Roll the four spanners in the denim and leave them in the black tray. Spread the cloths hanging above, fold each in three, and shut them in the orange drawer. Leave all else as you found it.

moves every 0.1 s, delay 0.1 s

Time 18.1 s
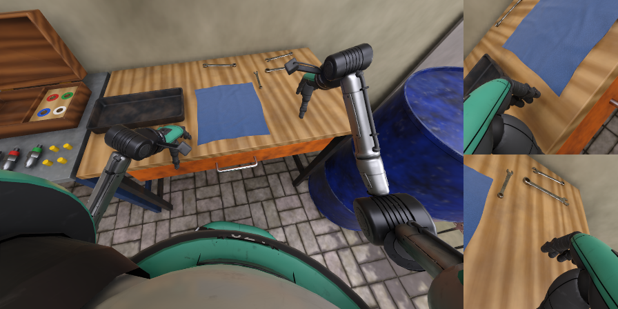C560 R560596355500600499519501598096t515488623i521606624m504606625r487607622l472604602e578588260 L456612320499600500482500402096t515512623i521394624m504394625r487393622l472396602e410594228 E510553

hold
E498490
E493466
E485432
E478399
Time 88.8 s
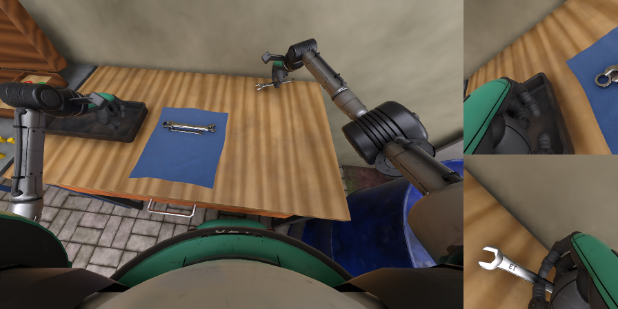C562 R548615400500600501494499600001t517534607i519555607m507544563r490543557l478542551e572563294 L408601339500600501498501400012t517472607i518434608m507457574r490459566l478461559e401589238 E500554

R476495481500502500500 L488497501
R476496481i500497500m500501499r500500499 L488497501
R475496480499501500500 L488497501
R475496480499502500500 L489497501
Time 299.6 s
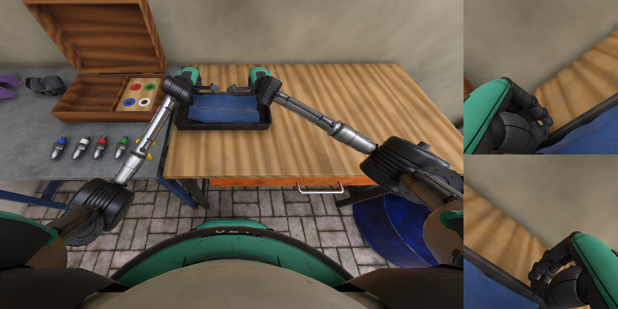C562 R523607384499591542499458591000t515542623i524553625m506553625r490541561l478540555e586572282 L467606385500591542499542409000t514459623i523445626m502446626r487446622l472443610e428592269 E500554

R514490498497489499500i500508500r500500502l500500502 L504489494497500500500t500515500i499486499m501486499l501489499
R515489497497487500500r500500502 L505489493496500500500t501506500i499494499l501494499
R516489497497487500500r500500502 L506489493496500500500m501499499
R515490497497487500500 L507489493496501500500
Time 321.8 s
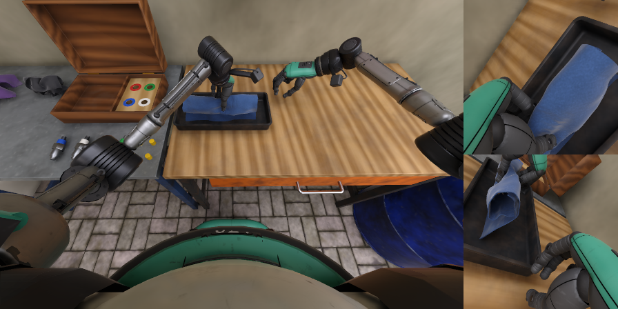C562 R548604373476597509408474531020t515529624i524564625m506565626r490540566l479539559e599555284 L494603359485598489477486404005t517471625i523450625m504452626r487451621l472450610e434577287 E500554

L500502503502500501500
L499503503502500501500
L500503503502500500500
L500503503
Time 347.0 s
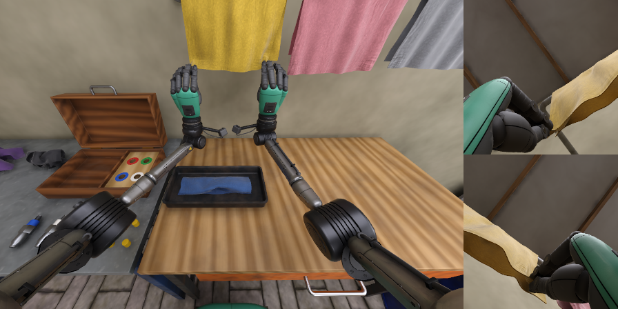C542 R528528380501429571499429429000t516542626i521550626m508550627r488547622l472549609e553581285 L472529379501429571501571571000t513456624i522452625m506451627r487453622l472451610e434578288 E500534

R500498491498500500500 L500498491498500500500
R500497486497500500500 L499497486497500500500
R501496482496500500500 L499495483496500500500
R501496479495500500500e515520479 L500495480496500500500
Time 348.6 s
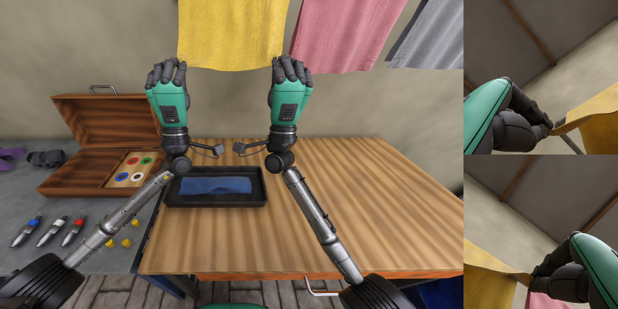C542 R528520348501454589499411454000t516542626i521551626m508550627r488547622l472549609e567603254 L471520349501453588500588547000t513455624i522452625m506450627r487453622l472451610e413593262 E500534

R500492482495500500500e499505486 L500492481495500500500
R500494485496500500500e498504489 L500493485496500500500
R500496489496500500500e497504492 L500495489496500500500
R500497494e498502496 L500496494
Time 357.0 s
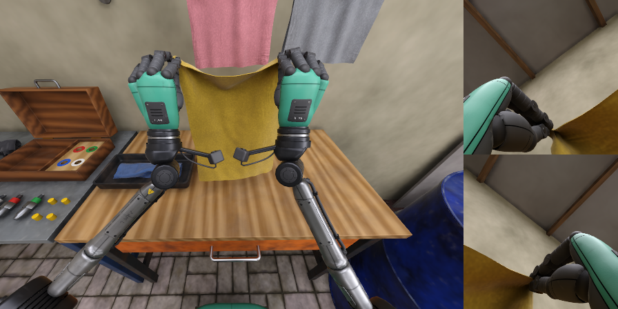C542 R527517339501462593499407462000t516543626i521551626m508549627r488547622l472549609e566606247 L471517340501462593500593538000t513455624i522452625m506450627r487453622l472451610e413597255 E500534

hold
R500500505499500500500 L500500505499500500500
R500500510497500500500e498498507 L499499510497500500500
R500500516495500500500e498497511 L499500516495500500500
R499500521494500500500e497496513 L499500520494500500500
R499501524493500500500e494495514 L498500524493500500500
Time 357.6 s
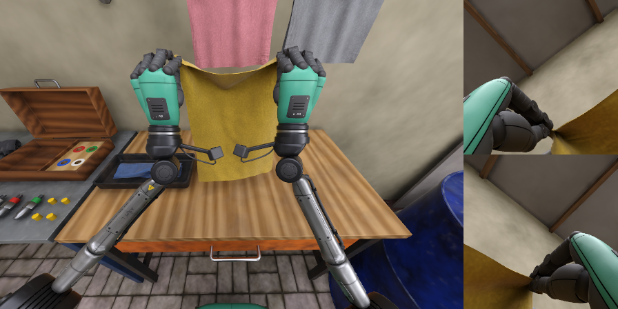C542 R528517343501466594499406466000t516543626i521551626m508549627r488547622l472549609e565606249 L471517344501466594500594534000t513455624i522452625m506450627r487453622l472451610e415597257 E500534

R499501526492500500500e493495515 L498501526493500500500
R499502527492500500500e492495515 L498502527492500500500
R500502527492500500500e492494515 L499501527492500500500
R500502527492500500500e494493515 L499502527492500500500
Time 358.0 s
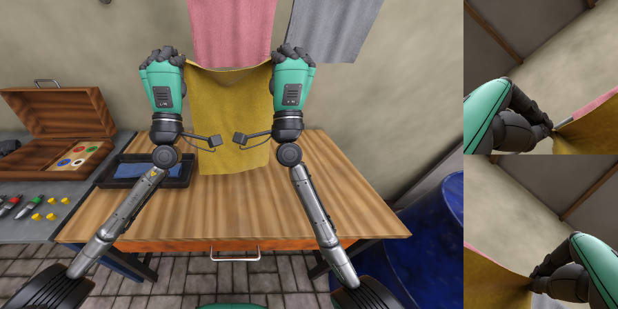C542 R527518354500476597500403476000t516543626i521551626m508549627r488547622l472549609e563603256 L470518355501476597500597524000t513455624i522452625m506450627r487453622l472451610e419597261 E500534

R500503527492500500500e496492516 L499503526492500500500
R500504526492500500500e499491516 L499502526492500500500
R500504526492501500500e503490517 L500502526492500500500
R500504527491501500500e507487519 L500503526492500500500
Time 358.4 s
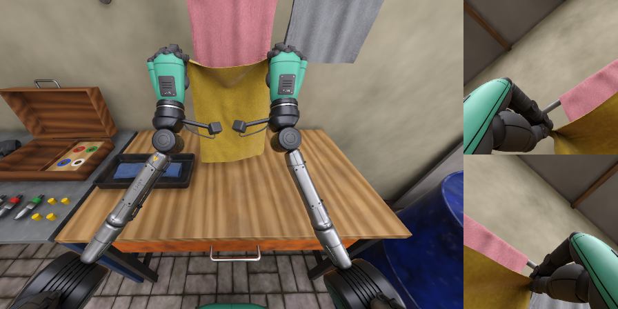C542 R527519366500487599500401487000t516543626i521551626m508549627r488547622l472549609e562600263 L470520366501487599500599513000t513455624i522452625m506450627r487453622l472451610e423596266 E500534

R500504527491500500500e511485520 L500504526492500500500
R501504526491500500500e514483520 L500504526491500500500
R500506526491500500500e514482519 L500505526491500500500
R501506527491500500500e509483518 L500506526491499500500
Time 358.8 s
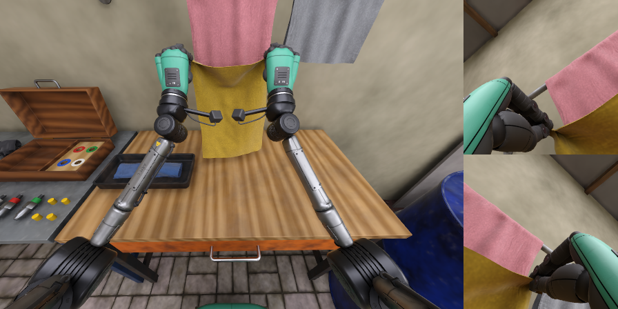C542 R527522377501499600500400499000t516543626i521551626m508549627r488547622l472549609e566594271 L470522378501499600500600501000t513455624i522452625m506450627r487453622l472451610e426592272 E500534

R501507526491500499500e504485516 L499507526492499500500
R500507524492500500500e505485515 L499507524492500500500
R500505521493500500500 L500505521493500500500
R500504517494500500500 L500504517494500500500
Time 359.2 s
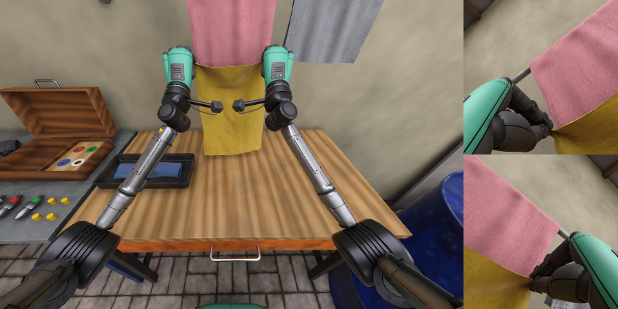C542 R528525388501511599500401511000t516543626i521551626m508549627r488547622l472549609e569587277 L470525389501511599500599489000t513455624i522452625m506450627r487453622l472451610e427587278 E500534

R500503512495500500500 L500504512496500500500
R500502506 L500502506498500500500
hold
hold
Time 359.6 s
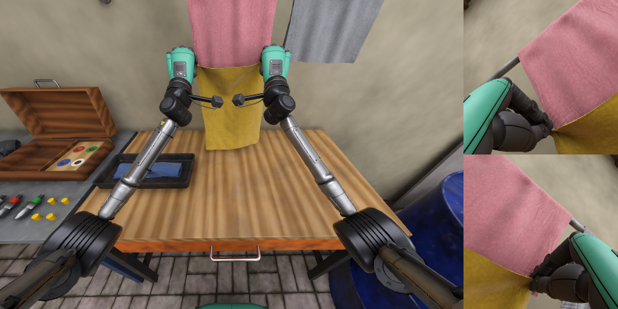C542 R528527394501517598500402517000t516543626i521551626m508549627r488547622l472549609e569584281 L470527394501517599500599483000t513455624i522452625m506450627r487453622l472451610e428584281 E500534

hold
hold
R500505499499500500500 L500505499499500500500
R500511498498500500500 L500511498497501500500
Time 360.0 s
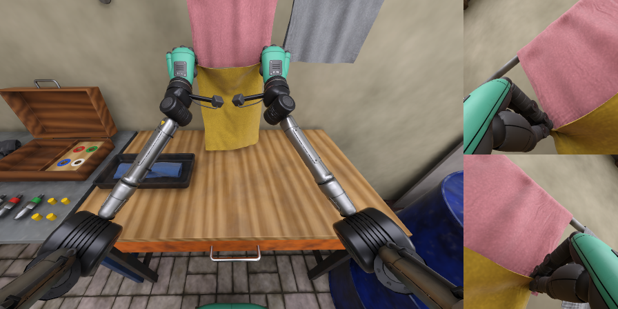C542 R528527394501517598500402517000t516543626i521551626m508549627r488547622l472549609e569584281 L470527394501517598500598483000t513455624i522452625m506450627r487453622l472451610e428584281 E500534

R500517496496501499500 L500517496496501500500
R500520494495501499500 L499520494496500500500
R500521490495500500500 L499522489495500500500
R500522486495500500500 L500522485494500500500
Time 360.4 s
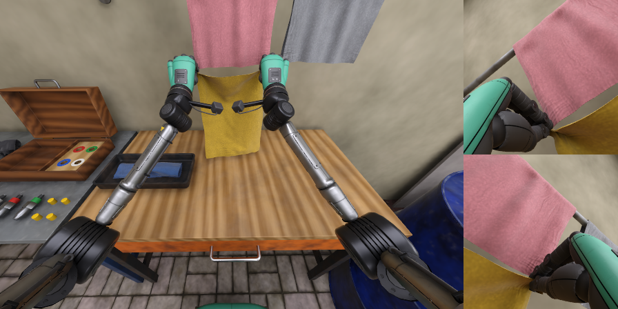C542 R528533392502522598500402522000t516543626i521551626m508549627r488547622l472549609e570586278 L470533393501522598500598478000t513455624i522452625m506450627r487453622l472451610e426587278 E500534

R500521481494500500500 L500520481494500500500
R500520477494500500500 L500519478495500500500e486508484
R501519475494500500500 L500519475495500500500
R500519474494500500500 L500519474494500500500
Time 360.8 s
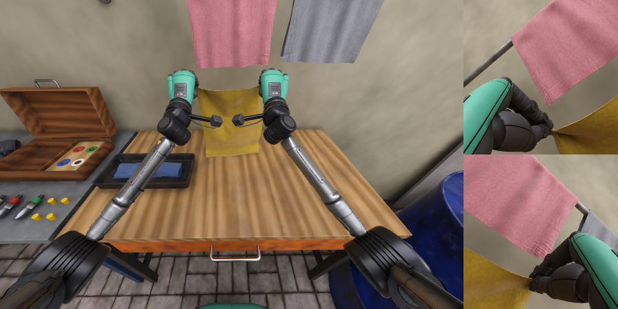C542 R528542385501529596500404529000t516543626i521551626m508549627r488547622l472549609e574590272 L470542385502530596500596470000t513455624i522452625m506450627r487453622l472451610e421590272 E500534

R500519475494500500500 L500518474494500500500
R500519476494500500500 L500519476494500500500
R500519477494500500500 L500520477494500500500
R500520478493500500500 L500519478494500500500
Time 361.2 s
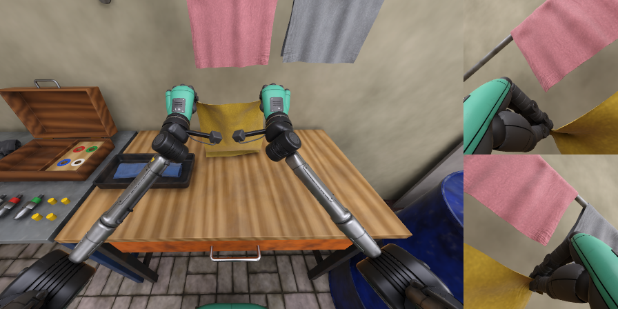C542 R527551374501537593500407537000t516543625i521551626m508549627r488547622l472549609e579594265 L470551375502537593500593463000t513455624i522452625m506450627r487453622l472451610e417594264 E500534

R500520478493500500500 L500519478493500500500e489503484
R500520478493500500500e505508482 L500520478493500500500e489502485
R500520478494500500500 L500520478493500500500e491503484
R500520479494500500500 L500520478493500500500e493504483
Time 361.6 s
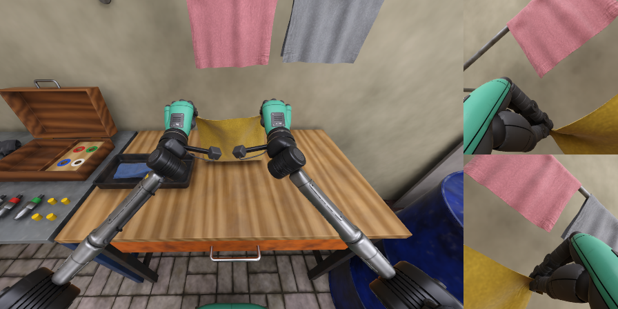C542 R527559364501546589500411546000t516543625i521551626m508549627r488547622l472549609e582597258 L470560365502546589499589454000t513455624i522452625m506450628r487453622l472451610e412596257 E500534

R500520479493500500500 L500519479494500500500e493503483
R501520478493501500500 L500520479494500500500e493502483
R500520478493501499500 L500520478493500500500e493502483
R500520478493500499500 L500520478493500500500e494502483
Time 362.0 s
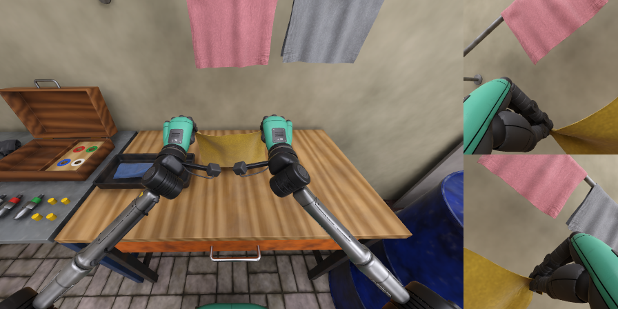C542 R527568355501554584501416554000t516543625i521551626m508549627r488547622l472549609e584599250 L470568356502554584499584446000t513455624i522452625m506450628r487453622l472451610e409597250 E500534

R500521479493500500500 L500520479493500500500e494501483
R501521479493500500500 L500521479494499500500e494501483
R500521479493500500500 L500520478494500500500
R500521478493500500500 L500521478493500500500
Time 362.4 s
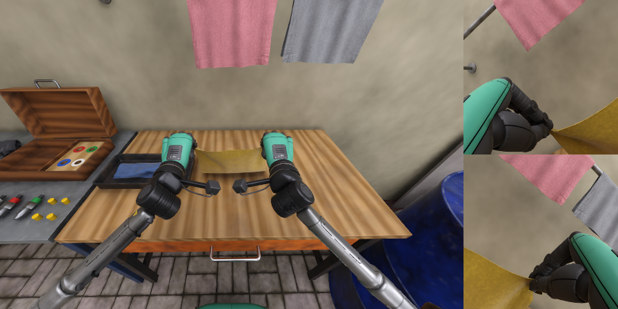C542 R527577346501561579500421561000t516543625i521551626m508549627r488547622l472549609e587601243 L470577347501561579500579439000t513455623i522452625m506450628r487453622l472451610e406598243 E500534

R500520478493500500500 L500520479492500500500
R500520478493500500500 L501520479492500500500
R500520479493500500500 L500520479493500500500
R500520479493500500500 L500520478493500501500
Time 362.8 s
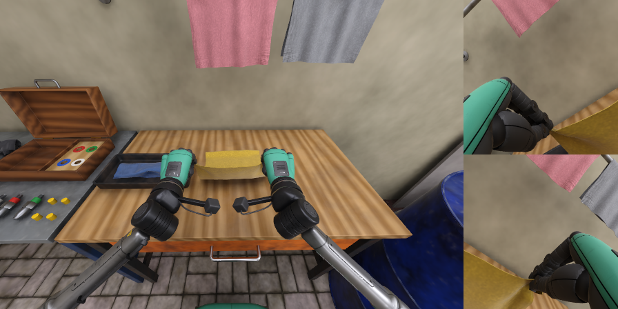C542 R527586337501569572500428569000t516543625i521551626m508549627r488547622l472549609e590601235 L470586337502569572500572431000t513455623i522452625m506449628r487453622l472451610e404598235 E500534

R500521479492500500500 L500520478493500501500
R500521478492500500500 L500520479493500500500
R500521479493500500500 L500521480492500500500e494495487
R500521479493501500500 L500521480492500500500e494495488
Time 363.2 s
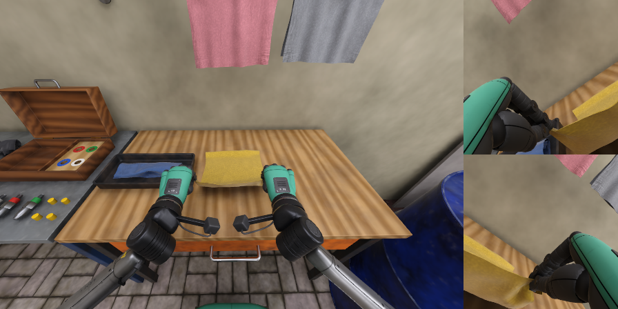C542 R527595328500576565500435576000t516543625i521551626m508549627r488547622l472549609e592600228 L470595328501576565499565424000t513455623i522452625m506449628r487453622l472451610e402597228 E500534

R500521480492501499500 L500521480493500500500e495496487
R500522480492500499500 L500522480493500500500m499514492e496496486
R500522481493500500500 L500522480492500500500e496496488
R500522481493500500500 L500522481492500500500e497496489
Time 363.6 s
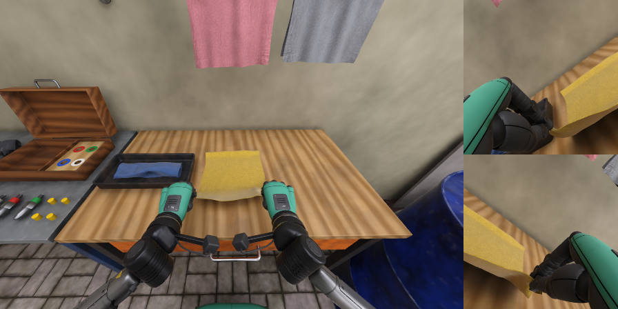C542 R527604319501582557501443582000t516543625i521551626m508549627r488547622l472549609e593599222 L470604319501582557499557418000t513455623i522452625m506449628r487453622l472451610e400595223 E500534

R501521483493500500500 L500521483493500500500e498497490
R501519485494500500500 L500519486494500500500e498496491
R500516488495500500500 L500516488495500500500e499497493
R500512491496500500500 L500512491496500500500e499498495
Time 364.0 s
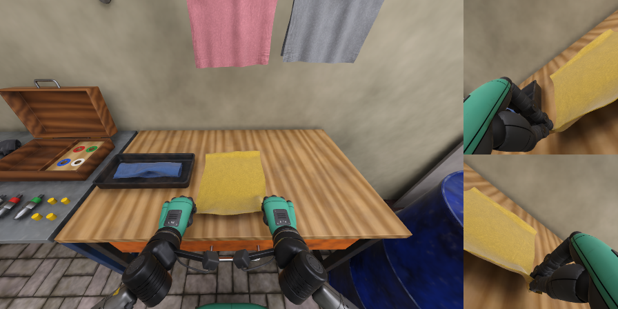C542 R527613311501587549501451587000t516543625i521551626m508549627r488547622l472549609e595597217 L469614312501588548499548412000t513455623i522452625m506449628r487453622l472451610e398593218 E500534

R500507495 L500506495e499499498
hold
L500500500
hold
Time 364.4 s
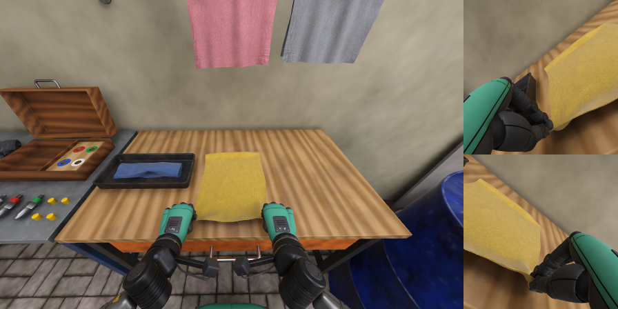C542 R527617309501589546501454589000t516543625i521551626m508549627r488547622l472549609e595597216 L469617310501589545499545411000t513455623i522452625m506449628r487453622l472451610e398593217 E500534

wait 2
R500501499498500500500 L500501500499500500500
R500503498496500500500 L500502499497500500500
R500505497494500500500 L500504498495499501500
R500507496493500500500 L501505497493499501500
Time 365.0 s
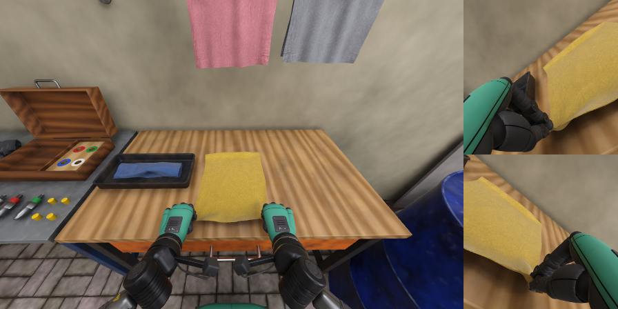C542 R527618309501590543501457590000t516543625i521551626m508549627r488547622l472549609e595597216 L469618309501590543499543410000t513455623i522452625m506449628r487453622l472451610e398593217 E500534

R500508495492500500500 L501506496492500500500
R500507494492500500500 L500506495492500500500
R500506494492500500500 L500506494493500500500
R500506493492500500500 L500506494493500500500
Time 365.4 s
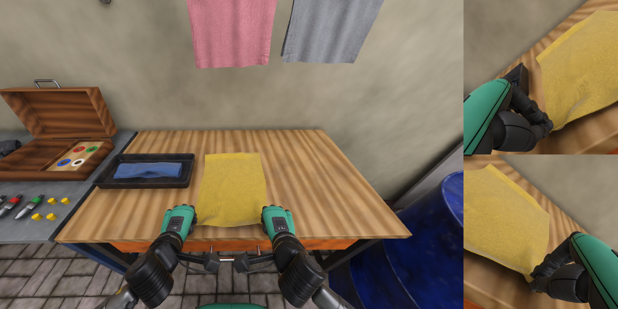C542 R527621306500594534501466594000t516543625i522552626m508549627r488547622l472549609e595597217 L469620307500594534499534406000t513455623i522452625m506449628r487453622l472451610e399594218 E500534

R500506492493500500500 L500505493493500500500
R500505492493500500500 L500505492493500500500
R500504494494500500500 L500504494495500500500
R500503496496500500500 L500503496496500500500
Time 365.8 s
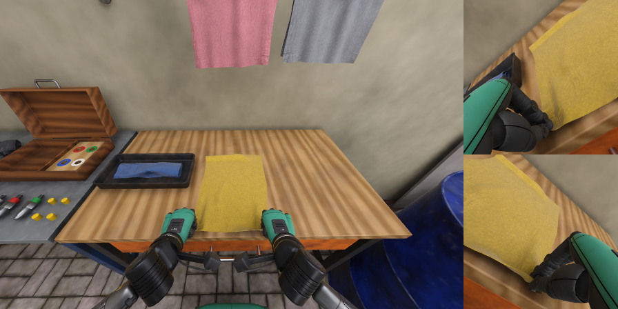C542 R527623303500597524501476597000t516544625i522552626m508549627r488547622l472549609e594598217 L469623304500597524499524403000t513455623i522452625m506449628r487453622l472451610e400594219 E500534

R500503497
L500501499
hold
hold
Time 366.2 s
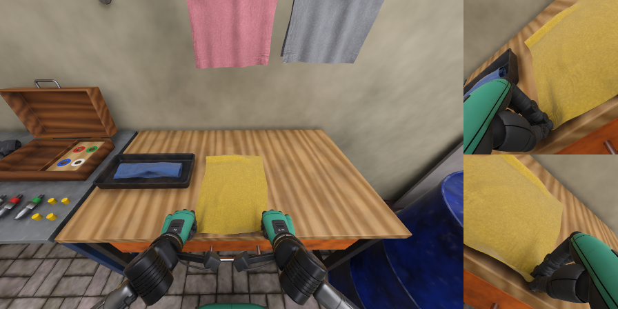C542 R527624302500598521501479598000t516544625i522552626m508550627r488547622l472549609e594598217 L470623303500598521499521402000t513455623i522452625m506449628r487453622l472451610e400595219 E500534

R500500499 L499500500
R500498499 L499499500
R500498500 L500499500
L500499500
R500499500
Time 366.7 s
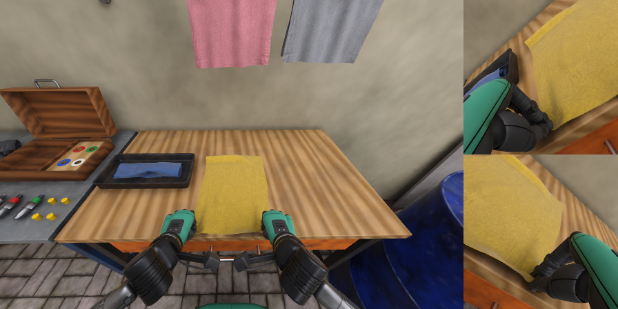C542 R527623301500598521501479598000t516544625i522552626m508549627r488547622l472549609e594598218 L469623303500598521499521402000t513455623i522452625m506449628r487453622l472451610e400595219 E500534

hold
B499500500
B492500500
B482500500
B476500500
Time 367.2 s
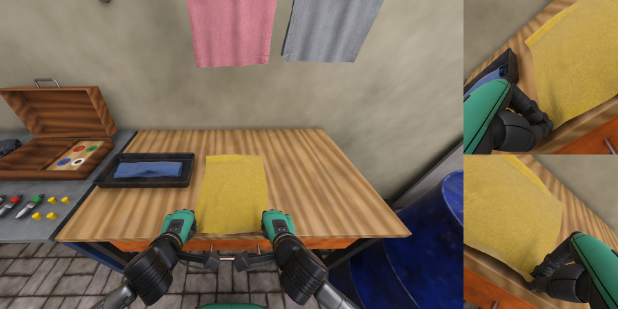C542 R527623301500598520501480598000t516544625i522552626m508549627r488547622l472549609e594598217 L469623302500598521499521402000t513455623i522452625m506449628r487453622l472451610e400594219 E500534

B482500500
hold
hold
hold
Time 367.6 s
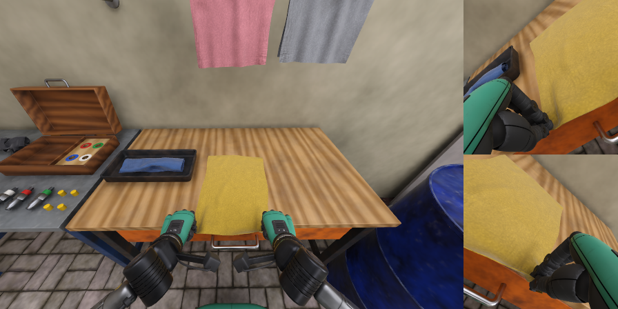C541 R527623302500598521501479598000t516544625i522552626m508549627r488547622l472549609e594598219 L469623304500598522499522402000t513455623i522452625m506449628r487453622l472451610e400595221 E500534

hold
hold
hold
hold
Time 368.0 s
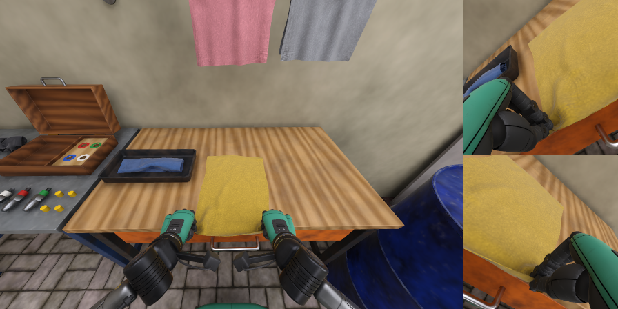C541 R527623302500598521501479598000t516544625i522552626m508549627r488547622l472549609e594598218 L469623303500598521499521402000t513455623i522452625m506449628r487453622l472451610e400595220 E500534

hold
hold
hold
Rt503536482i497479490m497488493l500501501 Lt506471484i497516492m499513492r500499500
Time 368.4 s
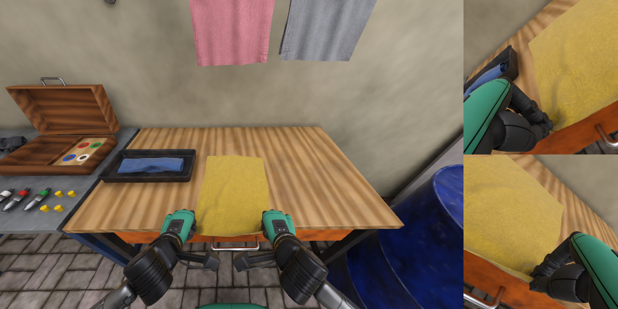C542 R527623301500598521501479598000t516544625i522552626m508549627r488547622l472549609e594598217 L469623303500598521499521402000t513455623i522452625m506449628r487453622l472451610e400595219 E500534

Rt501520491i499493497m497497496r499508501l498508502 Lt504485492i499505497m499504496r499491501l498494501
Rt499492499i500510500m497515499r499521501l498519502 Lt502510500i500485502m498486498r499479501l498481501
Rt500478500i499521500m499527501r499524501l500526500 Lt502523502i500476501m498475500r499475501l500475500
Rt501472500i499520499m499521500r501522500l501517499 Lt501532503i501478500m499481499r501484500
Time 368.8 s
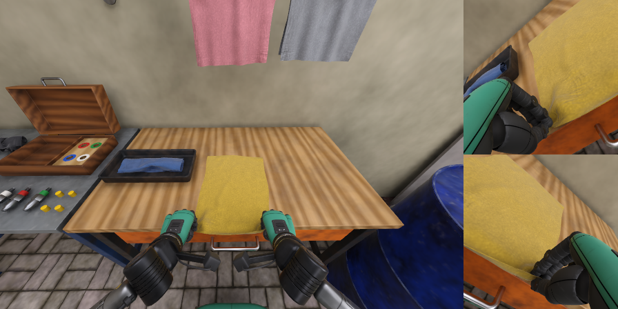C542 R527623301500598521501479598001t515542624i522558626m504558626r487562623l470563611e594598218 L469623303500598521499521402000t515457622i522444626m505441626r486438623l470438611e400595219 E500534

Rt500478500i499516499m500513499r501510498 Lt500522501i499484499m499487499r501491499
Rt500490499i500506499r501504498l502505499 Lt500509499i498493499m500496498r501495499l501494499
Rr500501499 Lt500502500
hold
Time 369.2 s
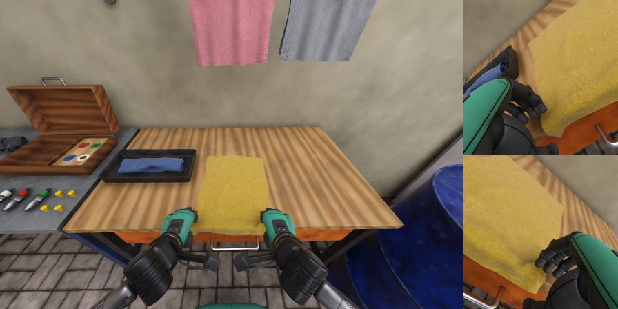C542 R527623301500598521501479598044t515517624i521576625m504576626r488576621l472577610e594598218 L469623303500598521499521402044t515483624i521424625m504424625r487424622l472422610e400595219 E500534

Rl500501500
hold
hold
R500493501498500500500t500497500i500503500m500503499r500503500l500503500 L500499501t500503500i500497500m500497501r500497500l500497500
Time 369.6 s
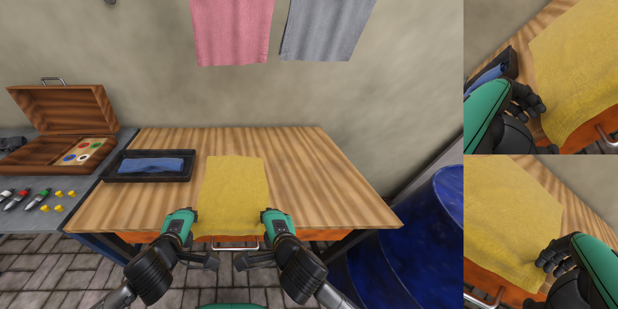C542 R527623301500598521501479598045t515517624i521576625m504577626r488577621l473579609e594598218 L469623303500598521499521402045t515483625i521423625m504424625r488423622l472421609e400595219 E500534

R499490503m500503499 L500498501
R499492503498500500500m500502500 Lt500502500
hold
hold
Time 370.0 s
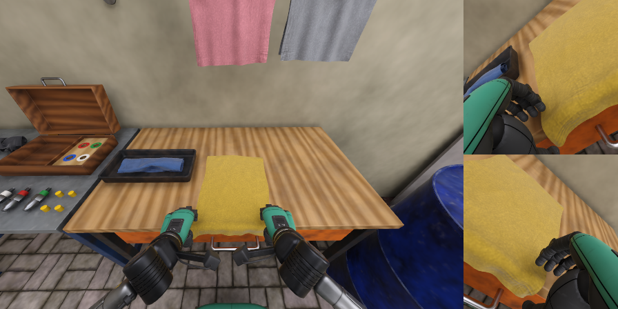C542 R526620302500598518501482598050t515514624i521579625m504579625r487580621l473582609e593599220 L469622303500598521499521402050t515486625i521421625m504421626r487421622l472418609e400595219 E500534

hold
hold
hold
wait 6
R500499502501500500500 L500498502497500500500
